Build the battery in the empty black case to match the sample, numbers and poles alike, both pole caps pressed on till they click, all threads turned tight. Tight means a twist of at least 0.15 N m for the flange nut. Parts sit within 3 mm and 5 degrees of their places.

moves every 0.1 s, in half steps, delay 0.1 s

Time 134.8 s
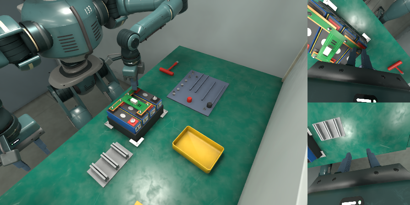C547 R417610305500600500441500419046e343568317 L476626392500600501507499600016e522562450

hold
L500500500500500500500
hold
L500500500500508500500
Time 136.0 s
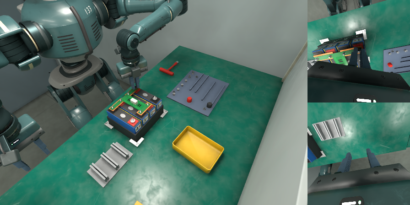C547 R417610305500600500441500419046e343568317 L476626392501600500593499536009e522564450

L500500500500614500500e500502500
L500500500500614500500
L500500500500612500500
L500500500498614500500
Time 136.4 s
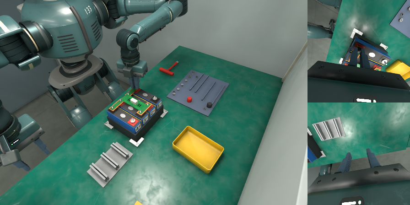C547 R417610305500600500441500419046e343568317 L476626392501600500588499452009e522565451

L500500500498614500500e502500506
L500500500500614500500
L500500500500614500500
L500500500500614500500
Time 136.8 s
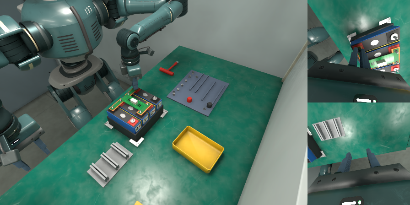C547 R417610305500600500441500419046e343568317 L475626392501600499520499402009e523566451

L500500500500614500500
L500500500500614500500e500502500
L500500500498612502500
L500500500498614502500
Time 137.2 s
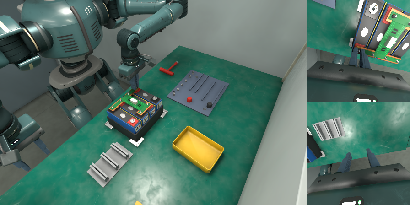C547 R417610305500600500441500419046e343568317 L475626392501600499447500415009e523567451

L500500500498614500500e500502500
L500502498500614500500
L500502500500616500500
L500502500498608500500
